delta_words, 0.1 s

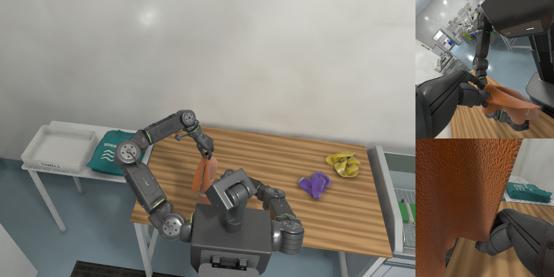R 37 1529 1007, -22 81 -54, -93 0 37, 12, tips 12 25 105, 17 49 106, 3 50 105, -10 49 103, -23 48 92. L 20 1144 997, 0 100 0, -90 0 43, 0, tips 20 -50 100, 16 -61 105, 4 -33 102, -11 -45 102, -24 -47 92. Base. Camera 1651, 2 72 69, 100 -3 0

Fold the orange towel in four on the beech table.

R close 9t500505500i500494500m500495500r500494499l500495500 L right 0t497483488i501517496m500501499r500499500l500500500 B500500500
